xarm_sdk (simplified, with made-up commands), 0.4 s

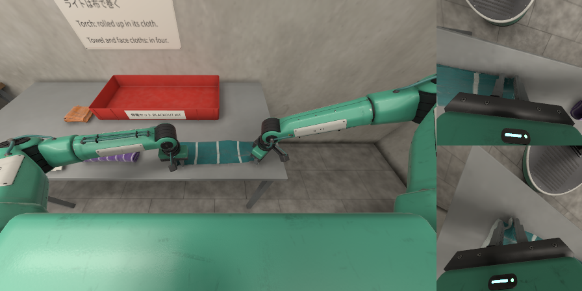R 466 -190 22, -1 0 -100, -71 71 1, 24. L 443 182 22, 1 1 -100, -8 100 1, 21. Base. Head 0 55. Camera 127 0 627, 57 0 -82, 0 -100 0
right.set_servo_cartesian([465.5, -190.0, 22.2, 179.5, -0.3, -134.9])
right.set_gripper_position(183)
left.set_servo_cartesian([442.8, 182.0, 22.0, 179.7, 0.4, -175.6])
left.set_gripper_position(163)
base.move(0.0, 0.0, 0.0)
head.move(0.0, 55.0)

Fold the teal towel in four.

right.set_servo_cartesian([465.9, -190.0, 24.2, 179.5, -0.2, -134.9])
right.set_gripper_position(370)
left.set_servo_cartesian([442.7, 182.0, 23.7, 179.7, 0.3, -175.6])
left.set_gripper_position(373)
base.move(0.0, -0.1, 0.0)
